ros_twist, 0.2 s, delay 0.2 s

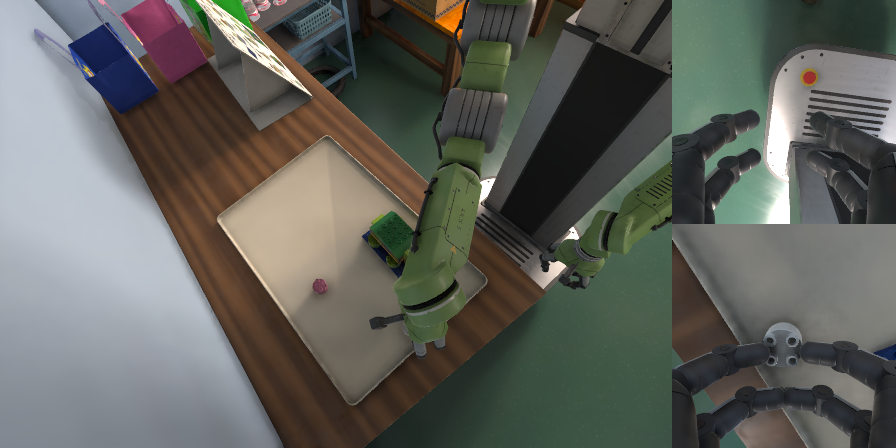R 531 73 792, 1 0 -100, -43 -90 0, 21, tips 18 -17 131, 18 19 131, -18 6 127, -18 -6 127. L 125 193 559, 0 0 -100, 11 -99 0, 40, tips 18 28 146, 18 -28 146, -18 -28 146, -18 28 146. Base. Camera 640 134 1516, -16 -43 -89, -76 62 -17

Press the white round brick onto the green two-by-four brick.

right_twist: {linear: {x: -0.067, y: -0.151, z: 0.152}, angular: {x: 0.00, y: 0.03, z: -1.07}}
right_gripper: {position: 0.006}
right_thumb: {thumb_x: 0.000, thumb_y: 0.000, thumb_z: 0.000}
right_index: {index_x: 0.000, index_y: 0.000, index_z: 0.000}
right_middle: {middle_x: 0.000, middle_y: 0.000, middle_z: 0.000}
right_ring: {ring_x: 0.000, ring_y: 0.000, ring_z: 0.000}
left_twist: {linear: {x: 0.000, y: 0.000, z: 0.000}, angular: {x: 0.00, y: 0.00, z: 0.00}}
left_gripper: {position: 0.040}
left_thumb: {thumb_x: 0.000, thumb_y: 0.000, thumb_z: 0.000}
left_index: {index_x: 0.000, index_y: 0.000, index_z: 0.000}
left_middle: {middle_x: 0.000, middle_y: 0.000, middle_z: 0.000}
left_ring: {ring_x: 0.000, ring_y: 0.000, ring_z: 0.000}
cmd_vel: {linear: {x: 0.000, y: 0.000}, angular: {z: 0.00}}
